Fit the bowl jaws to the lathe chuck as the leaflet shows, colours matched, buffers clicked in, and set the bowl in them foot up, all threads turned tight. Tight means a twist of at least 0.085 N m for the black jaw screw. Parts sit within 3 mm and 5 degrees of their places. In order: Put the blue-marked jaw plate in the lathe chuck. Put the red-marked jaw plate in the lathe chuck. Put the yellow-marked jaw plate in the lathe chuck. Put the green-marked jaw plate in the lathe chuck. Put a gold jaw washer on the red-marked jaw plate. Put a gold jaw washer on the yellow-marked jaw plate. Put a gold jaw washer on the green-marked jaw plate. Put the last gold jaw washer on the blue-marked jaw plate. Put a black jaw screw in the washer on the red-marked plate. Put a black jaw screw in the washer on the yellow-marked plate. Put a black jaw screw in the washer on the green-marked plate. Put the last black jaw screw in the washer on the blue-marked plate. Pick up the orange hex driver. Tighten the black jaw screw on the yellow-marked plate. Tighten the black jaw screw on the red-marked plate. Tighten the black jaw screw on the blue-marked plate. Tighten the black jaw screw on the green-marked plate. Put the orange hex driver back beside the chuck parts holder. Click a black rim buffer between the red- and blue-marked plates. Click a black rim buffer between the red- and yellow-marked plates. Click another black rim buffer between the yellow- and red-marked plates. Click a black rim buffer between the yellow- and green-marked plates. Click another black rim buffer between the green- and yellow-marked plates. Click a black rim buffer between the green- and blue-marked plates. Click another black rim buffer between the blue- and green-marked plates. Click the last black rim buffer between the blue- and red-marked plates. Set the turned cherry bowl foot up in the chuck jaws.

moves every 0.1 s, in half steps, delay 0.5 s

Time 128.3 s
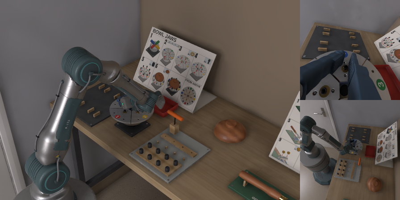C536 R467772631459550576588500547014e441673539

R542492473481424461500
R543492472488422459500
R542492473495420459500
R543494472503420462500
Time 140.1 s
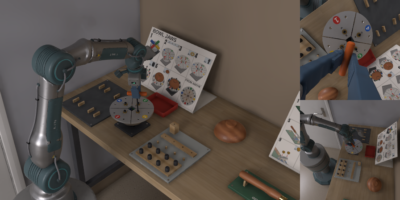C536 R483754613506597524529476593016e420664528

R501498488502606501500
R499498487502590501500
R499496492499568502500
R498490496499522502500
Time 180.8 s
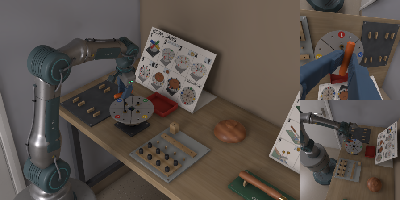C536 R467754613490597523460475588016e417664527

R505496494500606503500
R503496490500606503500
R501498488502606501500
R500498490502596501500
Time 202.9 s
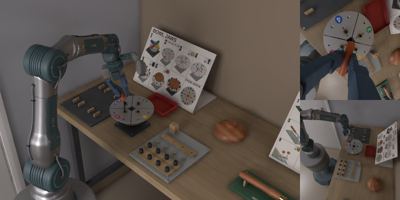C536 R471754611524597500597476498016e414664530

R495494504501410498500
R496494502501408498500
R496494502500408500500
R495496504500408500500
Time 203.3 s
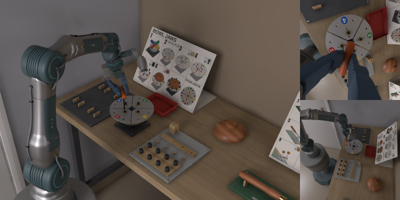C536 R471751612522597507593476529016e413663525

R496496505500408500500
R498496503500408500500
R498496503501408498500
R496498505501408498500
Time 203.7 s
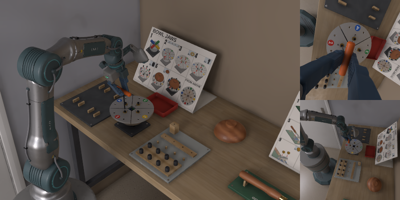C536 R470750613514597520555476580016e412663522

R495498504500408500500
R496496505500408500500
R496496505498408499500
R496496505498408499500
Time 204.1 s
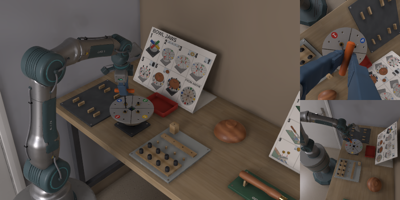C536 R469750614498597524492476597016e416663525

R495498504500408500500
R495498504499408502500
R496498505498408499500
R496498505498408499500
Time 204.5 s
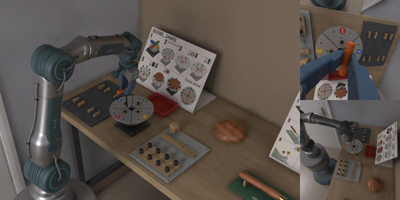C536 R469750616483597518433476570016e423666533

R496498505498408499500
R495498506500408500500
R495498506500410500500
R495498506498410499500
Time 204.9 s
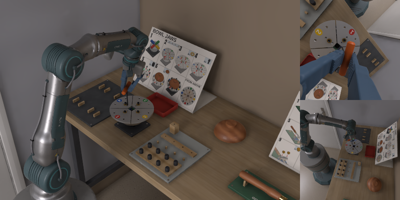C536 R469750617476597505405476520016e427668539

R495498506500408497500
R494498505500408497500
R495498504498408499500
R495498504498412499500
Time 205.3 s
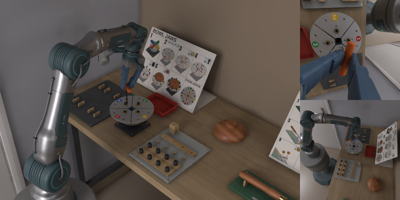C536 R468750618478597489414476455016e430672547

R495500506500418500500
R495500504501432498500
R496500502501452498500
R497498500501474498500
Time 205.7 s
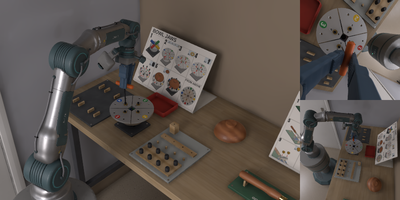C536 R468750620490597478461476411016e428674552

R498498499500490500500
hold
hold
R508500503501500498500
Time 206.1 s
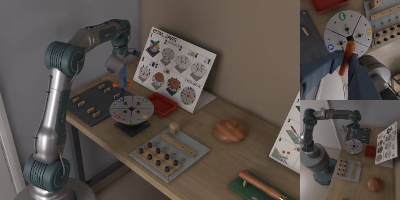C536 R467751622505597476522476406016e424672551

R515502506501500496500
R512504504
R503506500
R497506498
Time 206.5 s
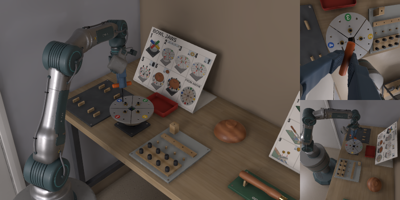C536 R467751622507597477530476408016e423672551

R497508498500506500500
R495504496500528500500
R494500495502556501500
R491500496502584501500
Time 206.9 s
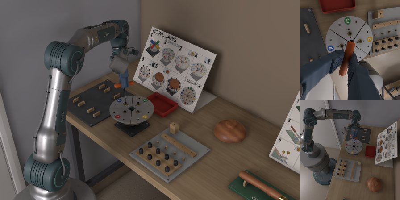C536 R470752623509597477529475408016e424673552

R488500496499604502500
R487498501499612502500
R487500501500614503500
R489500502502614501500
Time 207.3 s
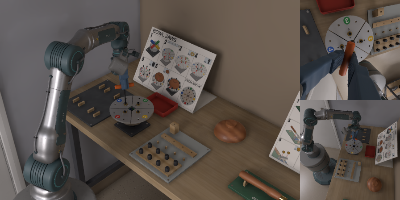C536 R469753623506597476516476404016e426674553

R489500505502614501500
R490498507499614502500
R492498507499614502500
R494498508502614501500
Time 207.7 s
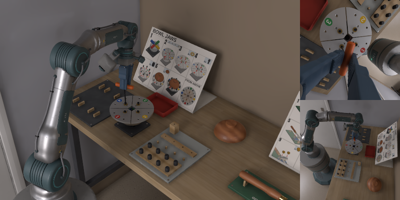C536 R467753623487597479445476420016e430675554

R497498508502614501500
R500498507500614500500
R501498508499612502500
R504498505499612502500
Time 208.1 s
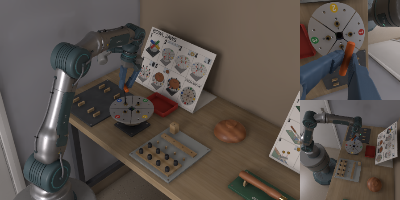C536 R466753625476597496404476488016e430672548

R505498504502614501500
R506498502502614501500
R507498500499614502500
R508498499499610502500
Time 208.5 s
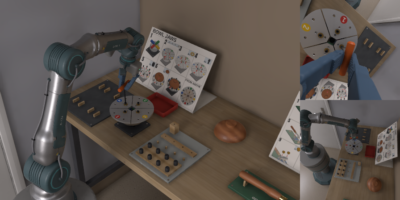C536 R466753627480597514421476556016e426669541

R505498496500608503500
R505498494502608501500
R505498494500608503500
R504498491500610503500
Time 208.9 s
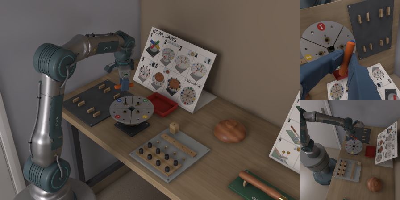C536 R468754628500597525499475597016e419666534

R503498490500612503500
R500498490502598501500
R499498492502578501500
R498494496502534501500
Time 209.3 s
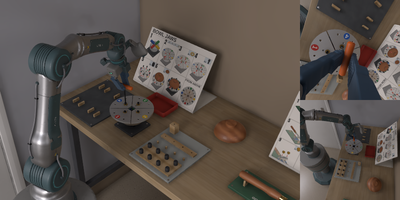C536 R470754628516597519563475574016e417665534

R497488500500488500500
R496484502500454500500
R495488504502436501500
R493496502500416500500
